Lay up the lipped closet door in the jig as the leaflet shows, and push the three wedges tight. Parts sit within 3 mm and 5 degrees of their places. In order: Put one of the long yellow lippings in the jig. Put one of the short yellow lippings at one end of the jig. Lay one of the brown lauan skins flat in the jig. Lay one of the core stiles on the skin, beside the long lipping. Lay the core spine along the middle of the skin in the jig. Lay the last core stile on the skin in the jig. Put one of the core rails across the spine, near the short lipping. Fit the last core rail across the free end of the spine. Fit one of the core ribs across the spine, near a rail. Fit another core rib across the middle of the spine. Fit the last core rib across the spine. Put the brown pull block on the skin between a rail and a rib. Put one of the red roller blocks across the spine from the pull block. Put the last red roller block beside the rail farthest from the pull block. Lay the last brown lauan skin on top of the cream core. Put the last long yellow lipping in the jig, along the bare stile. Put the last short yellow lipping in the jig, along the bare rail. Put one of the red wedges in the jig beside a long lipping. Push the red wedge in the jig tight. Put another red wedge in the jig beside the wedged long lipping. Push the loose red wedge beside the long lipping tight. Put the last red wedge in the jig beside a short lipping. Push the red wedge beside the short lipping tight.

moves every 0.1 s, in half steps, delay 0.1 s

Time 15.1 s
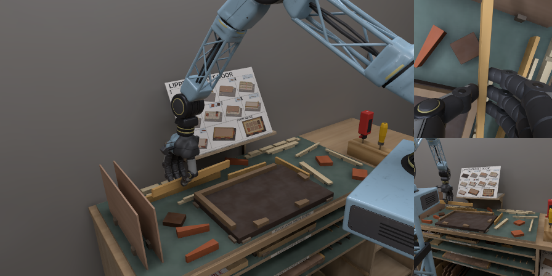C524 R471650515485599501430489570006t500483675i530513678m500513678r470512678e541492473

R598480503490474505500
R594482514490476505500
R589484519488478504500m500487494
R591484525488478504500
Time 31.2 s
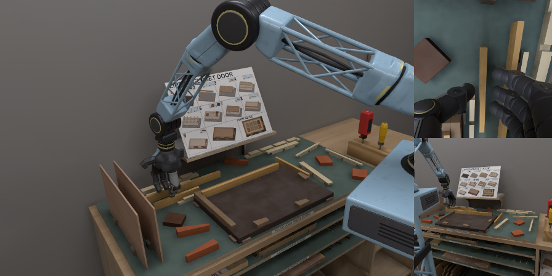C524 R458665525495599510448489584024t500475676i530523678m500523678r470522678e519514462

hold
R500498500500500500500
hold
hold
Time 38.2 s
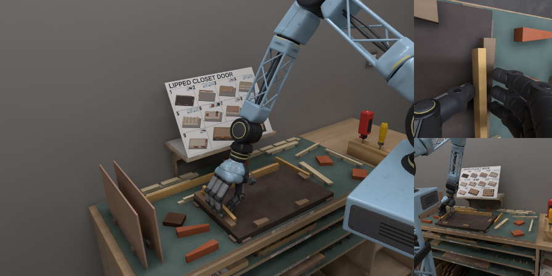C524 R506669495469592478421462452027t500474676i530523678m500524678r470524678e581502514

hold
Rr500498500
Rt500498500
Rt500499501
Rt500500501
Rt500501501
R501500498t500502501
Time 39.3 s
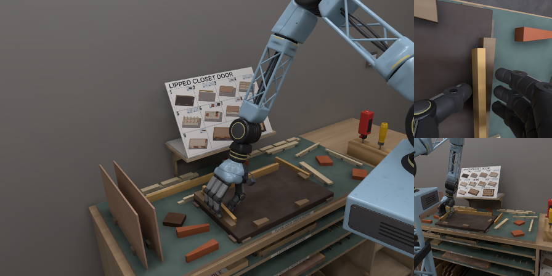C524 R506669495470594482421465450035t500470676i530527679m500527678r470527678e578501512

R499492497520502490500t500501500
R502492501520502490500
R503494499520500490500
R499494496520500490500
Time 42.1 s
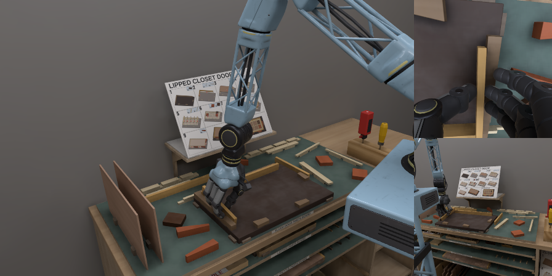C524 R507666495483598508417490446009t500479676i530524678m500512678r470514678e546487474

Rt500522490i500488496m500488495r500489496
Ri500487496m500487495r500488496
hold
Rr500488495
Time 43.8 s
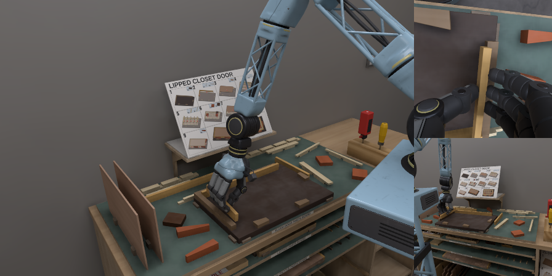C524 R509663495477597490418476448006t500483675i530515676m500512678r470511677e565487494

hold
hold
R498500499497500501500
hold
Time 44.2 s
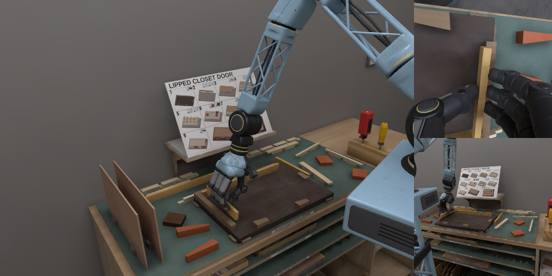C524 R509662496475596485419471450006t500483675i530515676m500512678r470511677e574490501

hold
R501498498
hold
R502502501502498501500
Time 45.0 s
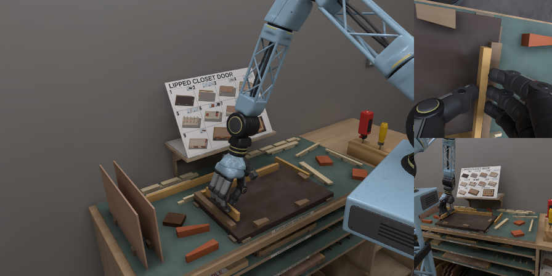C524 R510665496479597486421475444006t500483675i530515676m500512678r470511677e570491500

R500516500t500505498i500499499m500496498r500497499
R495504496t500499500i500501500m500501500r500501500
R492498493
R492498493t500499500i500501500m500501500r500501500
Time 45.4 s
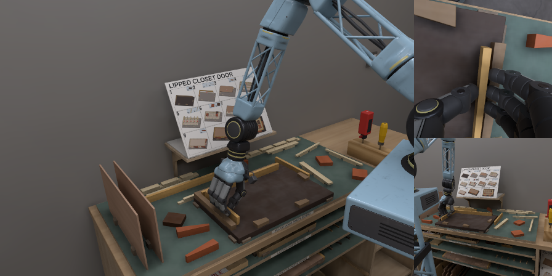C524 R509668496480597487421476444008t500482675i530516675m500513678r470512677e567493500

R491502495i500501500m500501500r500501500
R489504494t500497500i500503501m500503500r500503500
R488506492t500492500i500508501m500509500r500509500
R488508492t500490500i500510502m500515500r500511500
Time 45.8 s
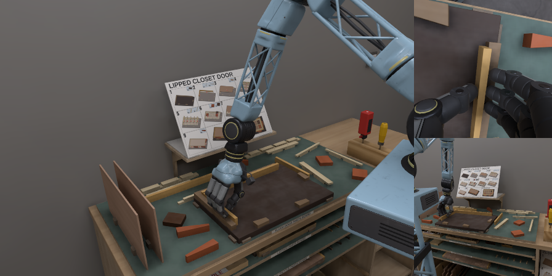C524 R508668494480597487421476443011t500480675i530517676m500514678r470514677e565494499

Rt500490500m500517501r500510501
Rt500492500i500504501m500515501
Rt500496500i500501500m500502500
Rt500501500i500499500m500497500r500501500
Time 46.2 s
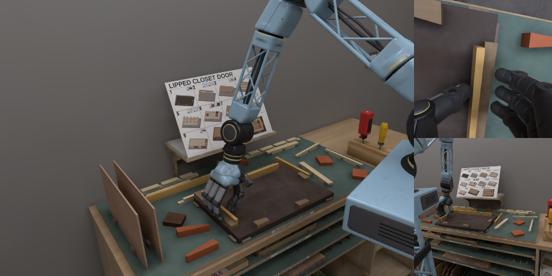C524 R506669493480597487421476443037t500469675i530526677m500530678r470524678e563494498

Rt500504500m500495500
Ri500499501
Rm500498500
hold
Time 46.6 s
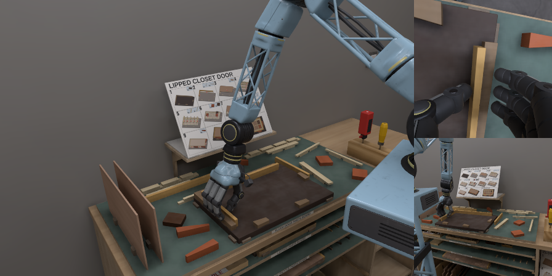C524 R506669493480597487421476443033t500470675i530526678m500527678r470525678e563494498

hold
hold
R499472502i500499500r500499500
R494446504501502498500
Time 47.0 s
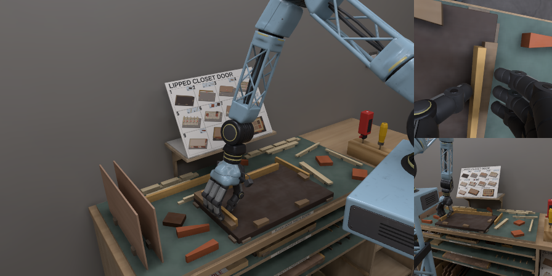C524 R506669493480597487421476443031t500471675i530526678m500526678r470525678e563494498

R481434506503502497500t500504499i500497499m500498500r500497499
R465442505504502495500t500510497i500494498m500495499r500495498
R447448502502502494500t500500501i500499500m500499500r500500501
R436450496502502494500t500500501r500500501
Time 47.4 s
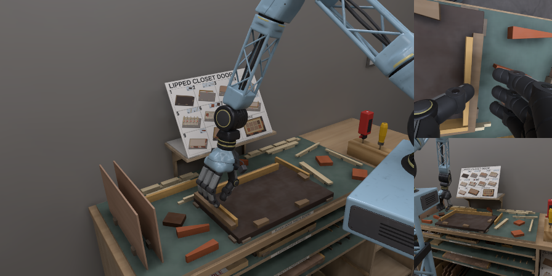C524 R501656495482598489420479444024t500476674i530522677m500523677r470522677e564485490

R429450491504502495500t500497502i500503501r500503501e457480438
R424454488504500495500r500501500e457484439
R427458486t500499500e462492450
R432460488501502496500e468494456
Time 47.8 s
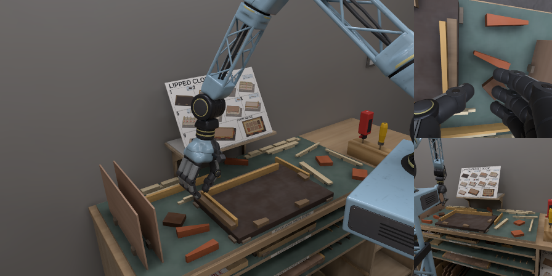C524 R487647493485598491419482445027t500474676i530524678m500524678r470524678e556481478

R427456486503502497500
R420452486504502495500
R425454486
R432460488503500497500
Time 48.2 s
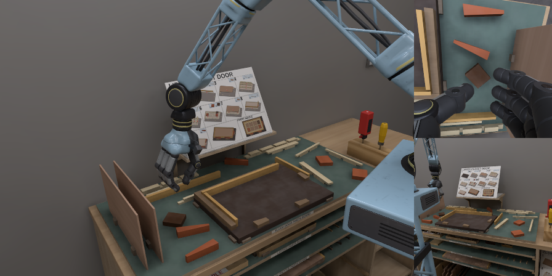C524 R469636491488599493417486446027t500473676i530524678m500524678r470524678e549480469

R430458490503500497500
R422454487503502497500
R423458485503502497500
R427464486501502496500
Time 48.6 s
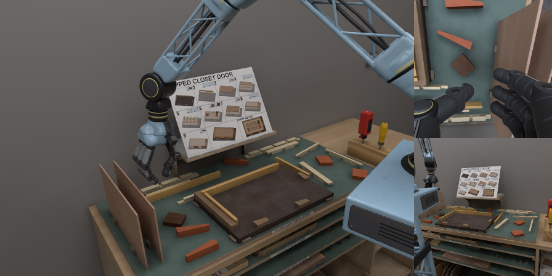C524 R454627488491599495416490446028t500473676i530524678m500524678r470524678e543482462

R427478486501502496500
R427490486503502497500
R437504486503500497500
R451512488503500499500
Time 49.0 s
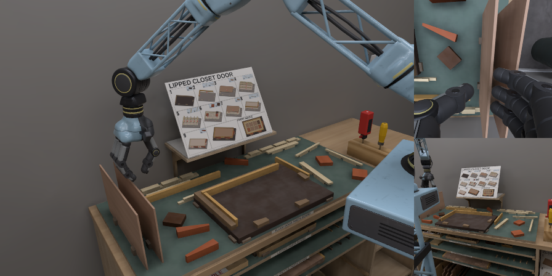C524 R440623486494600496415493447028t500473676i530524678m500524678r470524678e535488458

R474512496
hold
hold
R502498501500500500500
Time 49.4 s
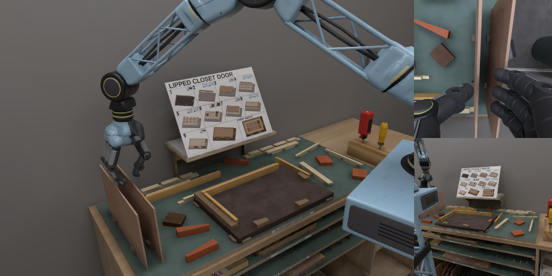C524 R433625484495600497415494447028t500473676i530524678m500524678r470524678e530493456

hold
hold
R501510509
R503524516
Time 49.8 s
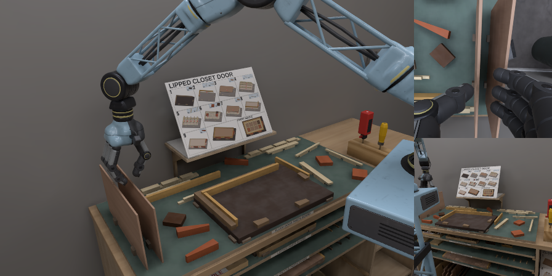C524 R433625484495600497415494447028t500473676i530524678m500524678r470524678e530493456

R502538513
R500542506502502501500
R500538500
R501528498
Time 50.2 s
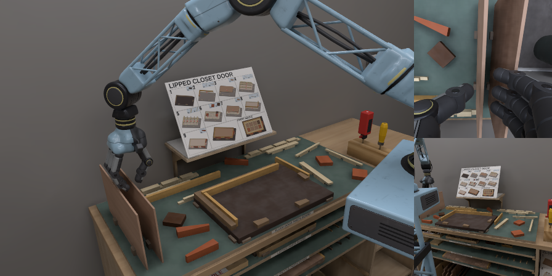C524 R433632487495600498415494448028t500473676i530524678m500524678r470524678e528497458

R502516501
hold
hold
Rt500501500i500499500m500499500r500498500
Rt500504500i500495500m500496500r500495500
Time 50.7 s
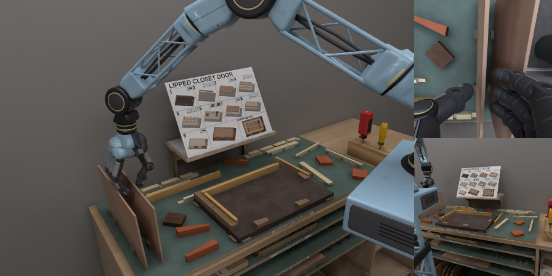C524 R434636487494600498415494448027t500473676i530524678m500524678r470524678e527499458

hold
Rt500504500i500495500m500496500r500495500
Rt500504500i500495500m500496500r500495500
Rt500504500i500495500m500496500r500495500
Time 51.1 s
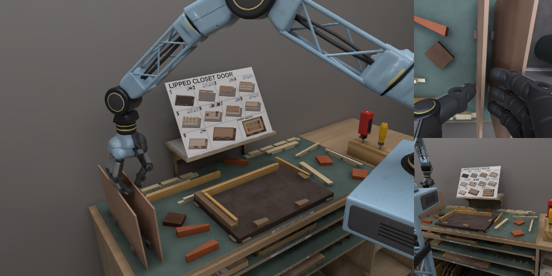C524 R433636487495600498415494448020t500477676i530519678m500520678r470519678e527499458

Rt500504500i500495500m500496500r500495500
Rt500504500i500495500m500496500r500495500
Rt500504500i500495500m500496500r500495500
Rt500504500i500495500m500496500r500495500
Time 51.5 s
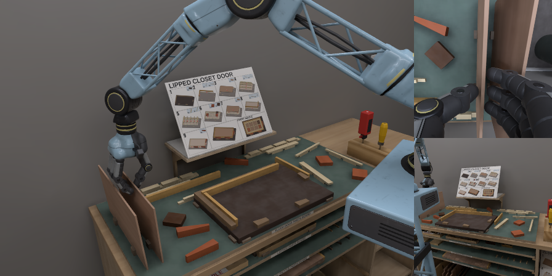C524 R433636487495600498415494448012t500481676i530514678m500516678r470514678e526499458

Rt500504500i500495500m500496500r500494500
Rt500504500i500496500m500496500
Rt500499500i500499500m500496500r500500499
Rm500496500r500500499
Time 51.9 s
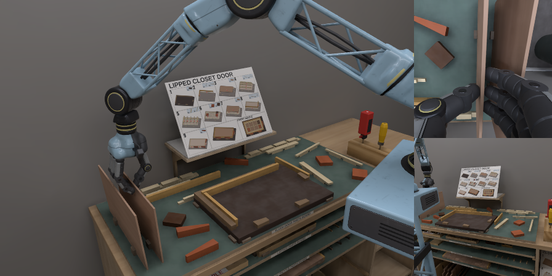C524 R433636487495600498415494448004t500484676i530509679m500511678r470510679e527499458

Rt500505498i500497498m500499499r500496498
Rt500514494i500492497m500496498r500491497
Rt500522490i500488495m500492496r500487495
Rt500524488i500487494m500490495r500486494
Rt500523489
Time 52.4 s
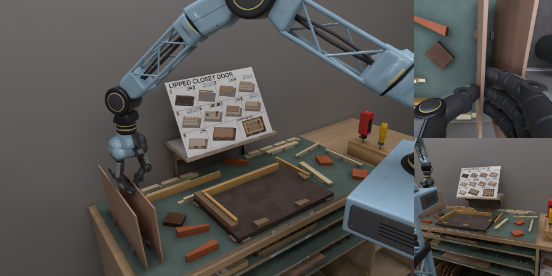C524 R433636487495600498415494448000t500485675i530508678m500509677r470509678e527499458

Rr500486494
Ri500488495
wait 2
R502464501
R508430501500504500500
R525412500499514502500
R544420500497526503500
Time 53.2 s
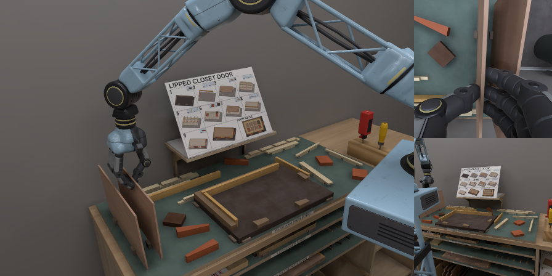C524 R433631487494600498415494448000t500485675i530508678m500509677r470508678e529495457

R561442501496536505500
R579464496498542506500e552428469
R590480489499542504500
R592484484499542504500
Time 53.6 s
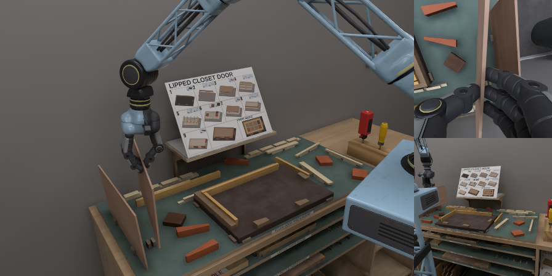C524 R447617487490599499405490471000t500485675i530508678m500509677r470508678e540479453

R592490488501540504500
R594490495501538504500
R599490505501540504500
R603488521501540504500
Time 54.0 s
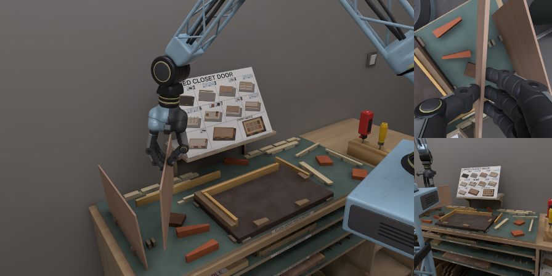C524 R466614484485599503401485501000t500485675i530508678m500509677r470508678e552466446

R592488532501536504500
R579490541501530504500
R578492551501530503500
R586494560501532503500
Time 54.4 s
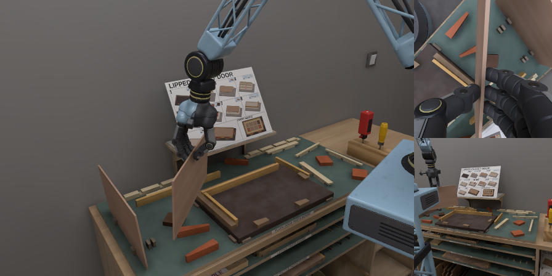C524 R486612490482598508406481527000t500485675i530508678m500509677r470508678e564458443

R588494567501532504500
R583496569503530505500
R572498568503528503500
R565500564502526501500
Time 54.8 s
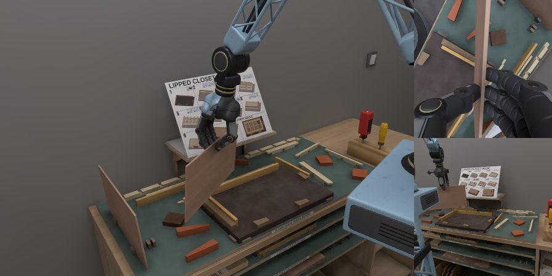C524 R504611504481597513415477548000t500485675i530508678m500509677r470508678e572455446

R569500567502526501500
R574502575503526503500
R572504574505526504500
R566506568503526503500
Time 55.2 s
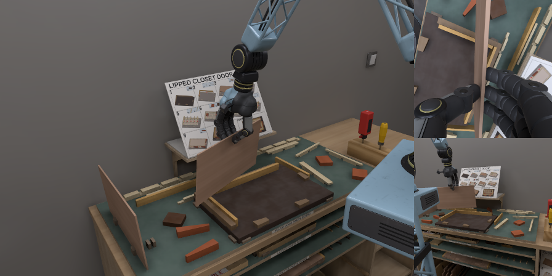C524 R519611519482597518427475563000t500486675i530508678m500509677r470508678e577454450

R560512566504526501500i500487494m500491496r500485493
R560518568504526501500
R546532557504524501500
R531544546504520501500
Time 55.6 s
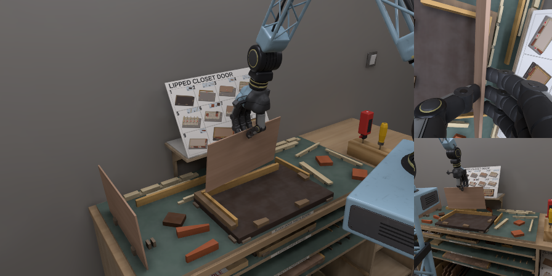C524 R533614533484596523441472575000t500485675i530508678m500509677r470508678e579456457

R516554528504514501500
R508556515
R503536505502502501500
R500512500
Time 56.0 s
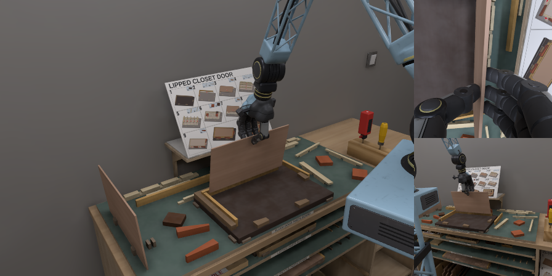C524 R537625541486595526449470581000t500485675i530508678m500509677r470508678e575462466

hold
hold
hold
R502506492504498506500
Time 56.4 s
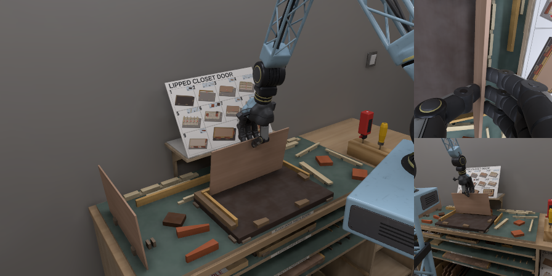C524 R537627541486595527450470581000t500485675i530508678m500509677r470508678e574463467

R505514485508498509500
R508518482509496511500
R511520474513496513500t500512495i500492497m500495498r500492497
R524522459517500512500t500501500i500499500m500499500r500499500
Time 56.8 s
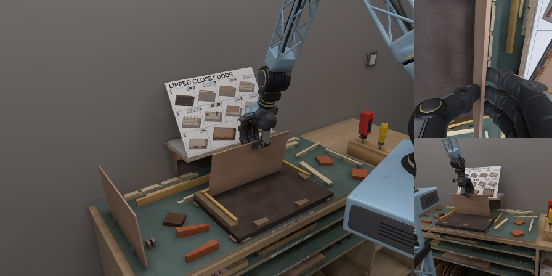C524 R538630538481593531450464579000t500485675i530508678m500509677r470508678e580462472

R533524450516502509500t500499500i500501500m500501500r500501500e548506535
R534530448511502506500
R531538456506502502500t500501499i500500499m500500499r500499499
R526544458504500501500r500499500
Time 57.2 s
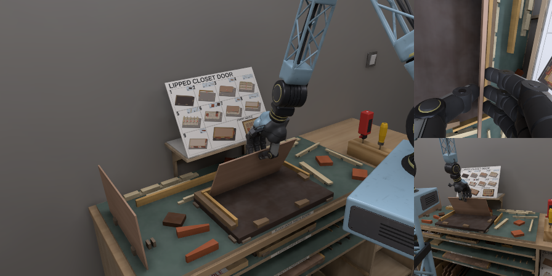C524 R543634529475588541453452574004t500483676i530509679m500510677r470510678e588463478

R524548459t500499499i500503500m500503500r500502500
R524552466501500503500t500495500i500508500m500508501r500508500
R523556470t500497500i500506500m500505501r500506500
R518558472500500500500t500494500i500508500m500506501r500509500
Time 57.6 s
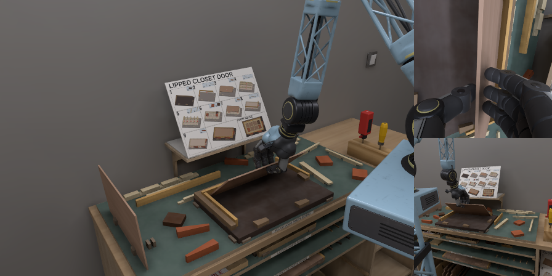C524 R549644520474587543454450573008t500481676i530512678m500512677r470512678e587470488

R514560475t500497499i500504500r500504500
R513562479t500493499i500506500m500506500r500506500
R512558483t500490499i500507500m500508500r500507500
R510550489499500497500t500486499i500510500m500511500r500510500
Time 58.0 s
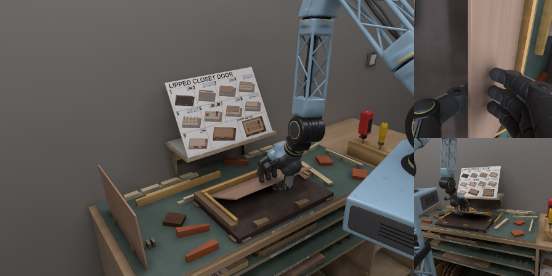C524 R552657515473587542454450573020t500475675i530519678m500518678r470519678e583483499

R507538492495500496500t500484499i500511500m500512500r500511500
R502528494491500495500t500483499i500512500m500512500r500512500
R504518493491500495500t500482499i500512500m500512500r500512500
R508510488t500485499i500510500m500510500r500510500
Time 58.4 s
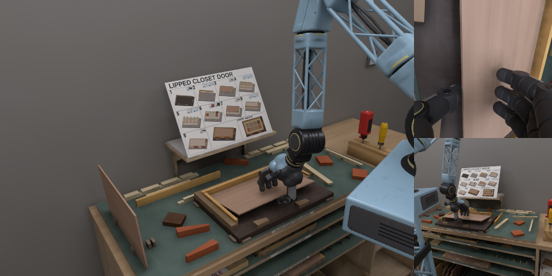C524 R553666513475588540453453575049t500458675i530531678m500531678r470531678e580491505

R512504483t500489500e504504508
R513504479498500499500e504506508
R513506481t500492501e500506506
Rt500493502e499506504
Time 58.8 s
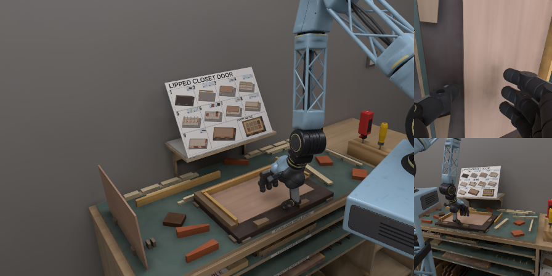C524 R555667510477590538452456576065t500452674i530540678m500540678r470540678e580491505

Rt500493502
R501504498t500494503
hold
hold
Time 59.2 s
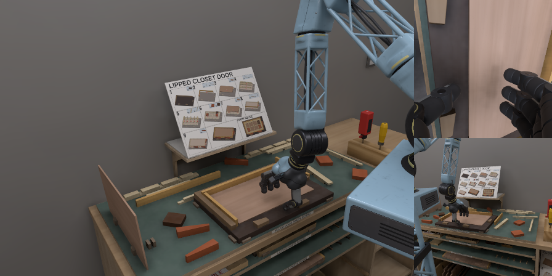C524 R556667509477590537452457576064t500453674i530540678m500540678r470540678e580491505

Rt500494502
R499504504t500494502
R494504511
R491502516
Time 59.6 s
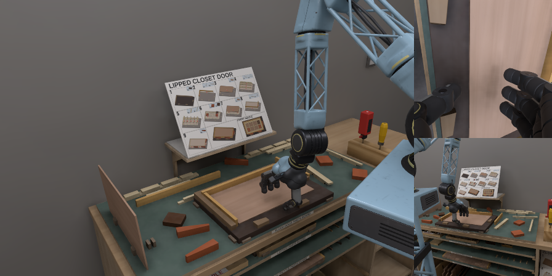C524 R556667508477590536452457576064t500454676i530540678m500540678r470540678e580490505

R487502521t500496501
R486502523503500503500t500499501
R489504522t500501500
R490504518t500502500
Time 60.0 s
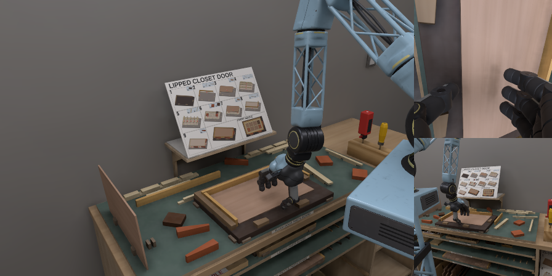C524 R554666512477591536452458577068t500449677i530540678m500540678r470540678e580489504

Rt500503500
Rt500504500
Rt500504500
Rt500504500
